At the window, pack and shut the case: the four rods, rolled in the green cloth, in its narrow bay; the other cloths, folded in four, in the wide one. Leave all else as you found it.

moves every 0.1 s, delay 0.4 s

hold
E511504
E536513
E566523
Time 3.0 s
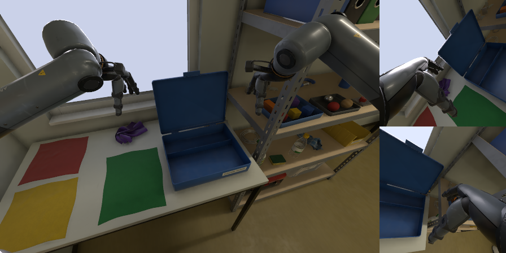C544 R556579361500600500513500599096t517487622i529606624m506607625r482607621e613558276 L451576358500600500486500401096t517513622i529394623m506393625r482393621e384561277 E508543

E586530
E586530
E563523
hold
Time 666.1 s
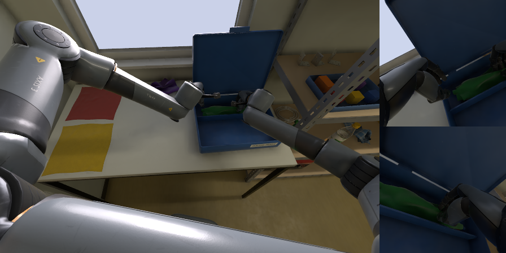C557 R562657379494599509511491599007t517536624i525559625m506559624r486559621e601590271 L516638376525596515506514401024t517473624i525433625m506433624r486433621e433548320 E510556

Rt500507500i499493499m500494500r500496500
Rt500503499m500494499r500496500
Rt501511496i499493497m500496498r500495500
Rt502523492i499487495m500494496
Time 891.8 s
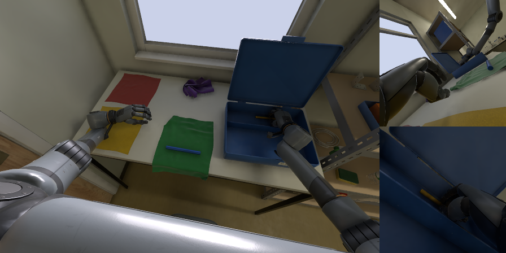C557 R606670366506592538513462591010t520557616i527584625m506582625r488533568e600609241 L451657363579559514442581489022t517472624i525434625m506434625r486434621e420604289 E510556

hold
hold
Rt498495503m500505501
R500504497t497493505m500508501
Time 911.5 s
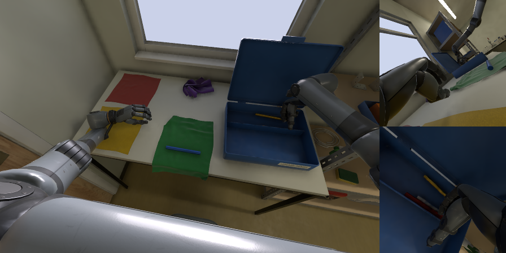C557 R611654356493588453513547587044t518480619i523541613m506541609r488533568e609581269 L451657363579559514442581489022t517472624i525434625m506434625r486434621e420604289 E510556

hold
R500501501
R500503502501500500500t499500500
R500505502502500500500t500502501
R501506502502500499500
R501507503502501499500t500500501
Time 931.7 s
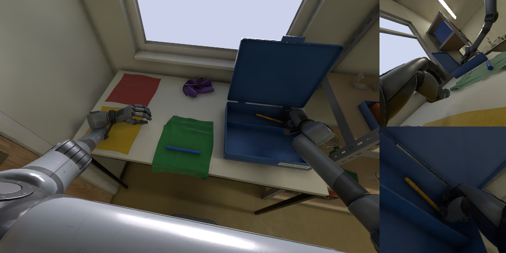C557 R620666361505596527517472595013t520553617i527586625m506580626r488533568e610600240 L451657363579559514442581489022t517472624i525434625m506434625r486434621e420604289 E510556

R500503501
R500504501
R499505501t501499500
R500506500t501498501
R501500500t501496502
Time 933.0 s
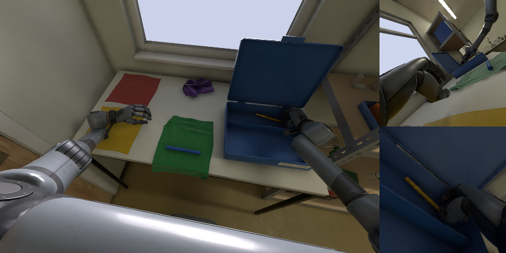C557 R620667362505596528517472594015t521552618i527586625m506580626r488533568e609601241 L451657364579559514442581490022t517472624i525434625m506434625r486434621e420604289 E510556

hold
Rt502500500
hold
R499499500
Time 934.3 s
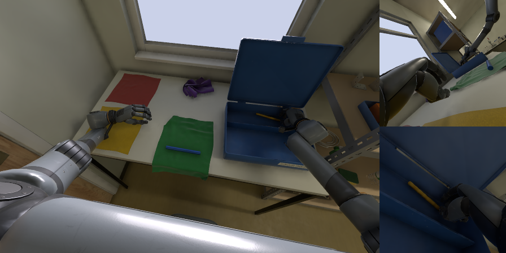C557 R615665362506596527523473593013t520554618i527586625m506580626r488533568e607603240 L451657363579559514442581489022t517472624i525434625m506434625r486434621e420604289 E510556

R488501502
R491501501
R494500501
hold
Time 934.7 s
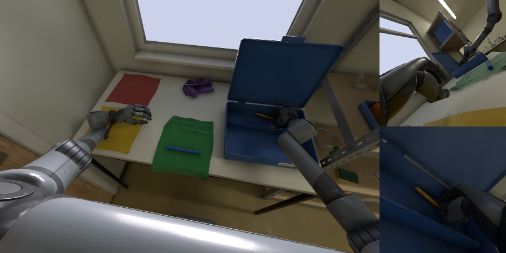C557 R609666364507596526526473592013t520554618i527586625m506580626r488533568e602607241 L451657363579559514442581489022t517472624i525434625m506434625r486434621e420604289 E510556

hold
hold
hold
R500501500
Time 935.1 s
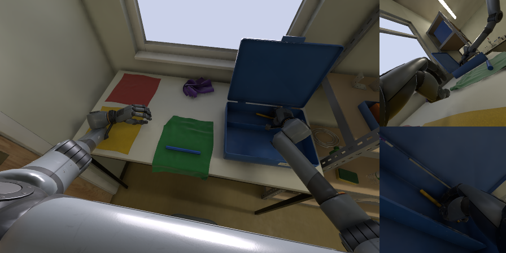C557 R605666364507596526527473592013t520554618i527586625m506580626r488533568e600609241 L451657363579559514442581489022t517472624i525434625m506434625r486434621e420604289 E510556

R500502500
R500503500
R501503500
R501504500
R500505500
R500505499
R500506499
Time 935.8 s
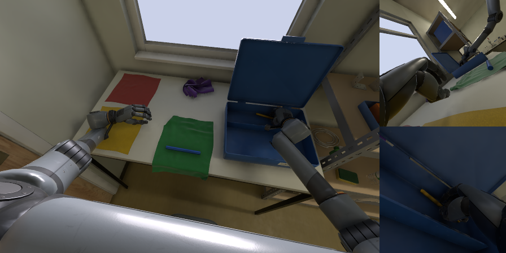C557 R605667364507596526527473592013t520554618i527586625m506580626r488533568e599609241 L451657363579559514442581489022t517472624i525434625m506434625r486434621e420604289 E510556

R500500500
hold
Rm500498500
hold
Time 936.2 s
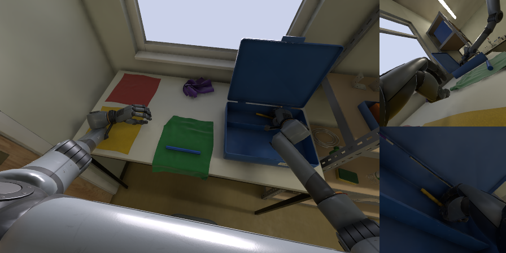C557 R605667365507596527527472592014t520554618i527586625m506582626r488533568e599610242 L451657364579559514442581490022t517472624i525434625m506434625r486434621e420604289 E510556

hold
hold
hold
R502500499
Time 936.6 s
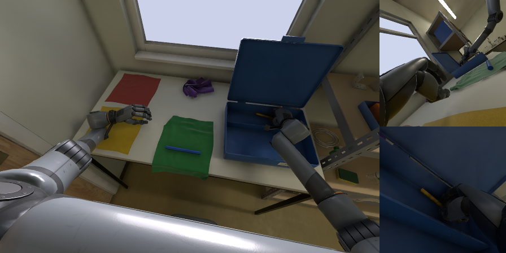C557 R605667364507596527527472592014t520554618i527586625m506582626r488533568e599610242 L451657363579559514442581489022t517472624i525434625m506434625r486434621e420604289 E510556

R504499498499499499500
R506498498
R507497499500499500500
R510498499500498500500
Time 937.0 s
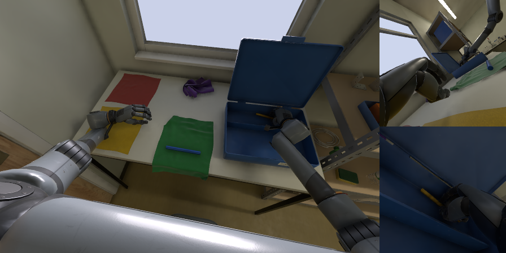C557 R605667364507596527527472592014t520554618i527586625m506582626r488533568e599610242 L451657363579559514442581490022t517472624i525434625m506434625r486434621e420604289 E510556

R511499498
R510499498500499500500
R509499498500499500500
R507500499
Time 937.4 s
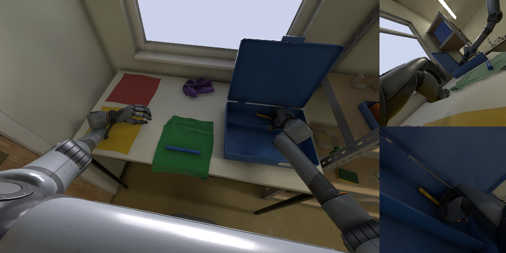C557 R607667364508596526526473593013t520554618i527586625m506581626r488533568e601608241 L451657363579559514442581489022t517472624i525434625m506434625r486434621e420604289 E510556

R505500499
hold
hold
hold
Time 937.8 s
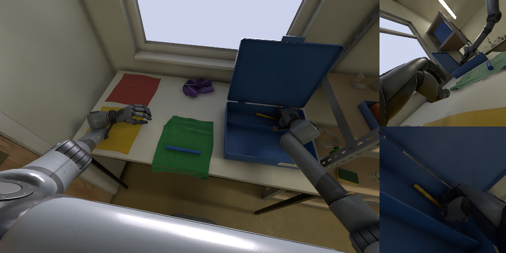C557 R612666363507596526524473593013t520554618i527586625m506581626r488533568e603606241 L451657363579559514442581489022t517472624i525434625m506434625r486434621e420604289 E510556

R500500500
R500501500
hold
R500502500
R500503500501500500500
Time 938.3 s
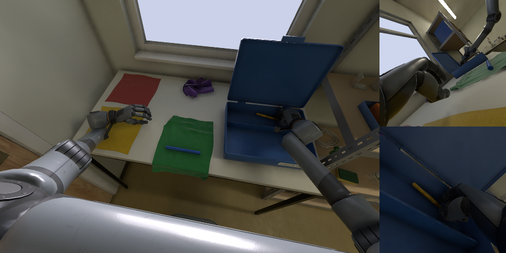C557 R613666363507596526524473593013t520554618i527586625m506581626r488533568e604606240 L451657363579559514442581489022t517472624i525434625m506434625r486434621e420604289 E510556

R500503500
R500503500
R500503501
R500503500
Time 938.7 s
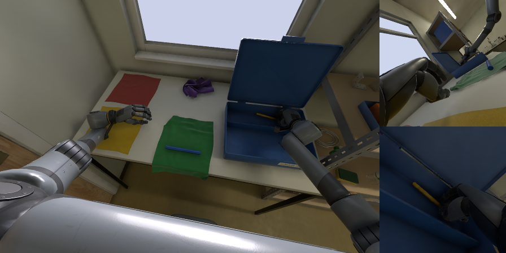C557 R613667363507596526524473593013t520554618i527586625m506581626r488533568e604606241 L451657363579559514442581489022t517472624i525434625m506434625r486434621e420604289 E510556

R500502500
R500501500500500501500
hold
hold
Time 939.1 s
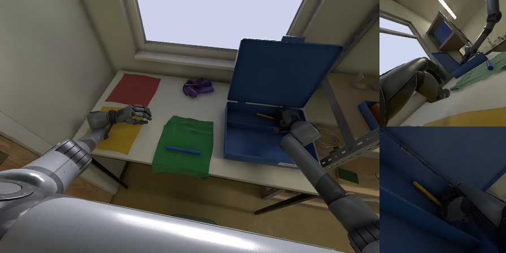C557 R613668363507596527524472593013t520554618i527586625m506581626r488533568e603607241 L451657363579559514442581489022t517472624i525434625m506434625r486434621e420604289 E510556

Ri499494500m500493499
Ri499493500m500494499
Ri499493500m500494499
Ri499494500m500495499
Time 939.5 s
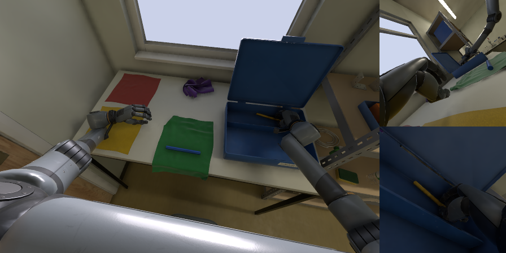C557 R613669363506596527524472593013t520554618i527586625m506581626r488533568e602607241 L451657363579559514442581489022t517472624i525434625m506434625r486434621e420604289 E510556

Ri499495500m500495499
Rt500500499i499495500
Ri499494500
hold
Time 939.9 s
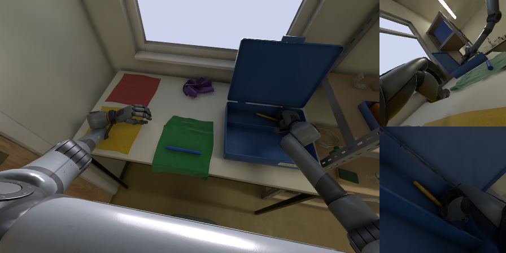C557 R613669363506596527524472593008t520553618i527580625m506576625r488533568e602607241 L451657363579559514442581489022t517472624i525434625m506434625r486434621e420604289 E510556

Rt501503499m500497500
hold
R500501499
hold
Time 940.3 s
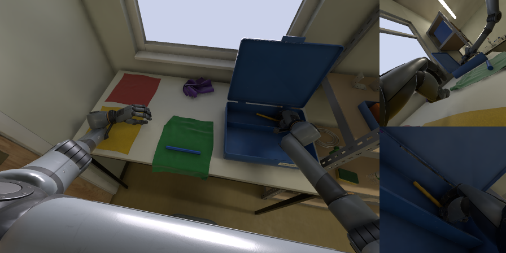C557 R613669363506596527524472593006t520551618i526576625m506573625r488533568e602607241 L451657363579559514442581489022t517472624i525434625m506434625r486434621e420604289 E510556

hold
R498501500500498500500
R495501500499496500500
R492501501499495500500
R489502501499494500500
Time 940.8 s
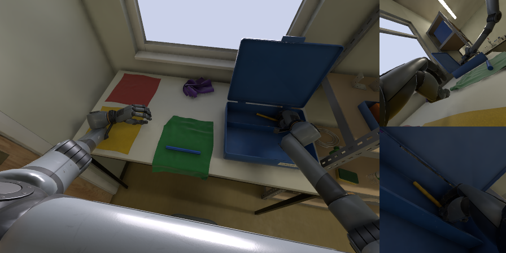C557 R613669363506596527524472593006t520552618i526576626m506573625r488533568e603607241 L451657363579559514442581490022t517472624i525434625m506434625r486434621e420604289 E510556

R486502501498495500500
R484502501497497500500t500502499
R483501500497498500500t500503499
R483501500497499500500t500505498
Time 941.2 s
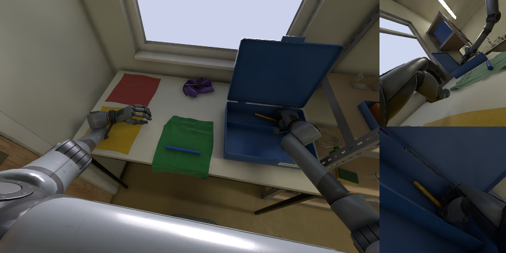C557 R612669363505596527520473594006t520552618i526576626m506572625r488533568e604606241 L451657363579559514442581490022t517472624i525434625m506434625r486434621e420604289 E510556

R483502501497499501500t500506497
R483501501497499501500t501507496
R483501500496499500500t501508495
R483501501496499500500
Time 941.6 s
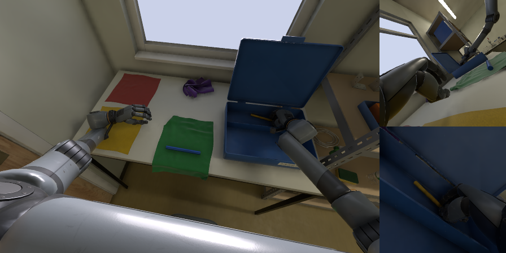C557 R606668363504597524515476596006t520552618i526576626m506572625r488533568e605605243 L451657364579559514442581490022t517472624i525434625m506434625r486434621e420604289 E510556

R484500501496500501500
R484500501497500501500t501499501
R484500501497500501500t501498502
R484500501497500501500t502497502e499498507
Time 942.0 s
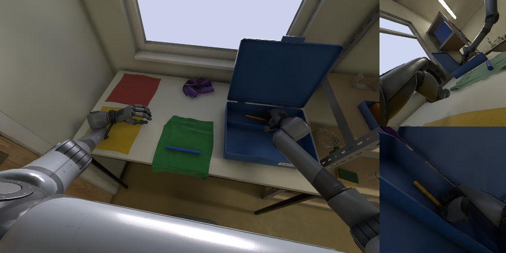C557 R600668363503598520514480597005t520553617i526577626m506573626r488533568e604605244 L451657364579559514442581490022t517472624i525434625m506434625r486434621e420604289 E510556

R484501501497500500500t502499501
R484501501497500500500t502502500
R484501501497500501500t501506498
R484501501497500501500
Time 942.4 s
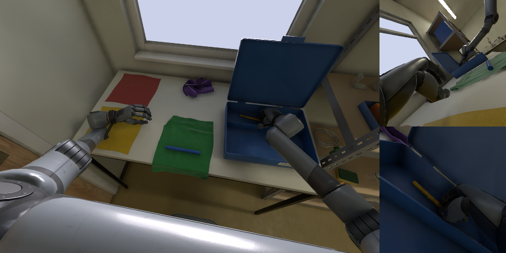C557 R592668364502599515514485598005t520552618i526576626m506573626r488533568e603605246 L451657363579559514442581490022t517472624i525434625m506434625r486434621e420604289 E510556

R484501501497500500500
R484501501497500500500
R485501502497500501500
R488501501498501501500
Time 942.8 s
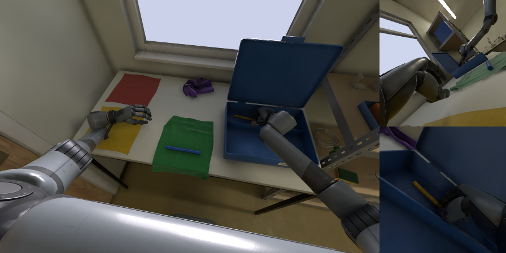C557 R586668364502599511515489598006t521551620i526575625m506572625r488533568e601605249 L451657363579559514442581489022t517472624i525434625m506434625r486434621e421604289 E510556

R491501501498501500500
R493501501
hold
R499501500
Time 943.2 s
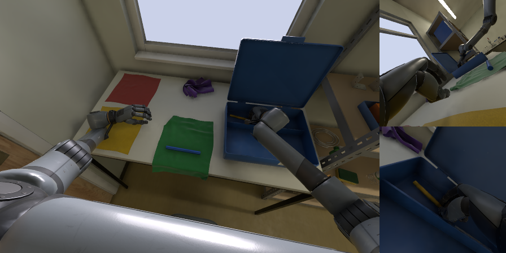C557 R579668364501600507515493599005t521552619i526575626m506572625r488533568e599606251 L451657364579559514442581490022t517472624i525434625m506434625r486434621e421604289 E510556

hold
hold
Rt499502497i500505500m500505500
Rt497502497i501506500
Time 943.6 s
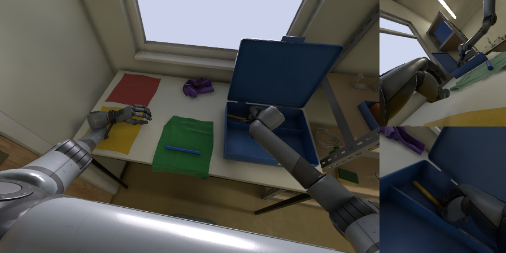C557 R576667364501600505516494599006t521552619i526575626m506572625r488533568e598607253 L451657364579559514442581490022t517472624i525434625m506434625r486434621e421604289 E510556

Rt496502497i501506500
Rt497502497m500505500
Rt499502498i500499500m500505500
Rt502500501m500506501
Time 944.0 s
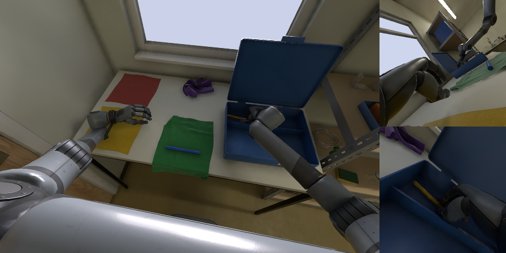C557 R576667364501600505516495599006t521552619i526576626m506573625r488533568e598607253 L451657363579559514442581490022t517472624i525434625m506434625r486434621e421604289 E510556

hold
Ri500498500m500501501
Rt501499501i500499500m500498501
Rm500496501
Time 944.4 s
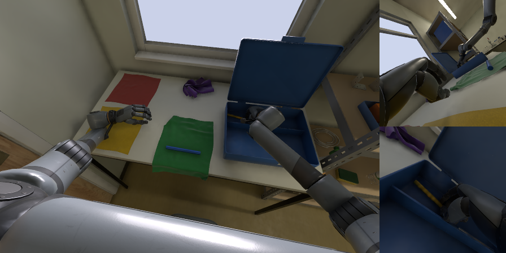C557 R576668364501600505516495599008t517555615i527582626m506578625r488533568e598607252 L451657363579559514442581489022t517472624i525434625m506434625r486434621e421604289 E510556

Rm500495500
Rm500494499
Rm500494498
R500499500
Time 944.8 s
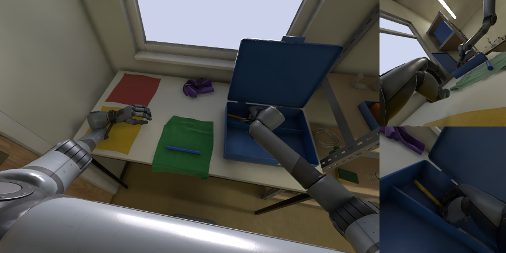C557 R576667364502600505516494599010t519554617i527580626m506581626r488533568e598607253 L451657363579559514442581490022t517472624i525434625m506434625r486434621e421604289 E510556

R500495500m500499499
R500491500t501500501m500502500
R500488500m500504501
R499486500i500501499m500504500
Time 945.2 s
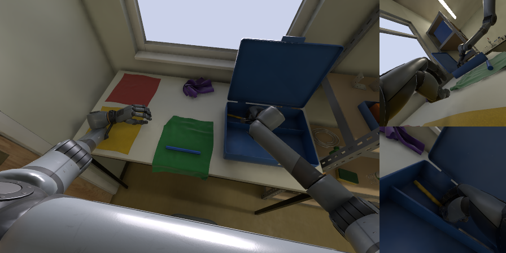C557 R576667364502600505516494599007t520553617i527580626m506575625r488533568e598607252 L451657363579559514442581489022t517472624i525434625m506434625r486434621e421604289 E510556

R498484501
R495485502498500501500t499500499
R492487503497501501500
R490490504497501501500
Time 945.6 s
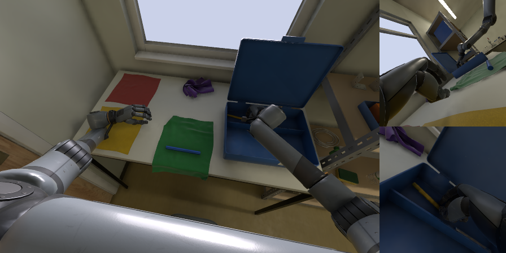C557 R576664364501600505516495599008t520553618i527580626m506576625r488533568e599606252 L451657363579559514442581489022t517472624i525434625m506434625r486434621e421604289 E510556

R490492503497501501500
R492495502
R495497502498500500500
R498498501499500500500
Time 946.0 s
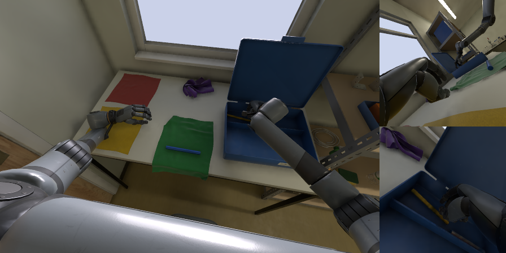C557 R574658365501600503516497599009t520553618i527580625m506578625r488533568e599605254 L451657363579559514442581489022t517472624i525434625m506434625r486434621e420604289 E510556

hold
hold
R500500500
Rt498492504i500495500m500495500
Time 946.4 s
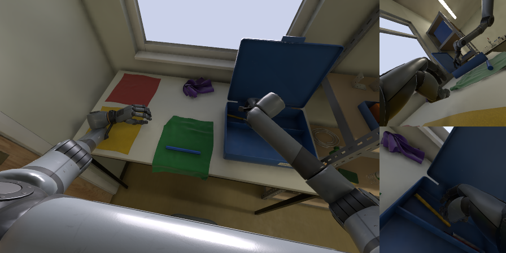C557 R571656366500600500517500598010t520553617i527581625m506578625r488533568e598604257 L451657363579559514442581489022t517472624i525434625m506434625r486434621e421604289 E510556

Rt500487505i500497501m500497501
Rt502487504i500497501m500497501
Rt503484505i500497501m500497501
Rt503482504i500496500
Rt502482503i500495500m500496500
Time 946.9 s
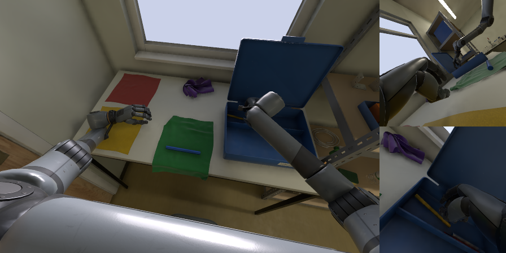C557 R570656366500600500517500598010t519552618i527580625m506578625r488533568e598604257 L451657363579559514442581489022t517472624i525434625m506434625r486434621e421604289 E510556

Rt500482502i500495500m500496500
Rt499482501i500495500m500495500
Rt498482500i500495500m500495500
Rt498482499i500495500m500495500
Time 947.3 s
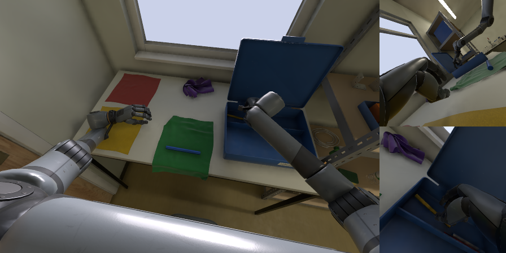C557 R570656366500600500517500598027t522530625i526575626m506573626r488533568e598604257 L451657363579559514442581489022t517472624i525434625m506434625r486434621e421604289 E510556

Rt498482497i500495499m500495499
Rt498483497i500495499m500495499
Rt498483495
Rt498487496
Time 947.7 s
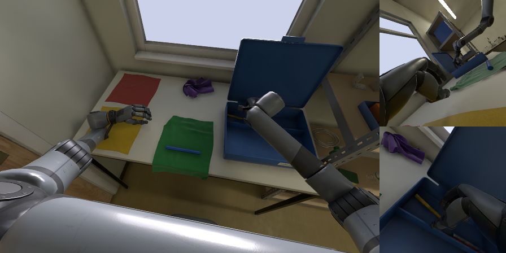C557 R570656366500600500517500598042t521509626i525569626m506567626r488533568e598604257 L451657363579559514442581489022t517472624i525434625m506434625r486434621e421604289 E510556

R500500501t499489496
R499500503499501500500
R497500504
R497500505499502500500
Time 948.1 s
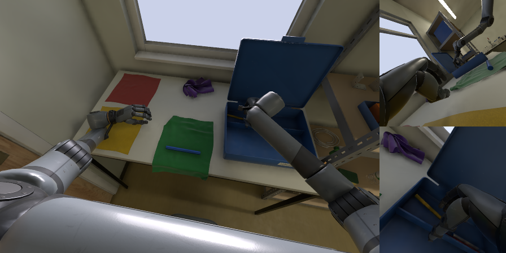C557 R570656366500600500517500598056t519490623i525564625m506562625r488533568e598604257 L451657363579559514442581489022t517472624i525434625m506434625r486434621e421604289 E510556

R497500506499502500500
R497500507498502500500
R498500505
R499500503
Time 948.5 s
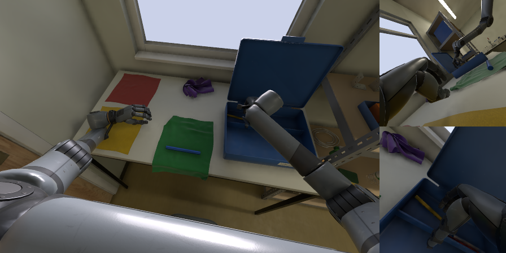C557 R570656367500600499519501598066t518480619i525563625m506562625r488533568e597604259 L451657363579559514442581489022t517472624i525434625m506434625r486434621e420604289 E510556

hold
hold
R500500500
hold
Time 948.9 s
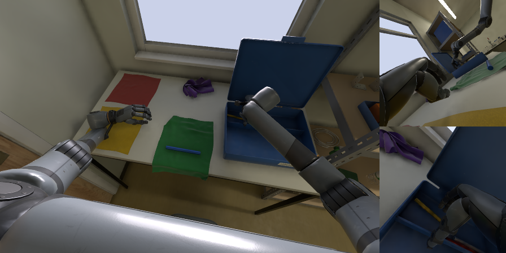C557 R569656370500600496521504598066t518479619i525563625m506562625r488533568e594604262 L451658363579559514442581489022t517472624i525434625m506434625r486434621e421604289 E510556

hold
hold
hold
hold
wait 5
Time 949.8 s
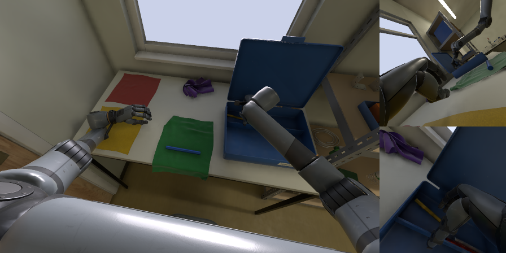C557 R569656370500600497521503598066t518479619i525563625m506562625r488533568e594603262 L451657363579559514442581489022t517472624i525434625m506434625r486434621e421604289 E510556

R500500500
R500501500
R499503500500501501500
R499505500
R500506499
R500506499
R499505500
R499505500
R499505500
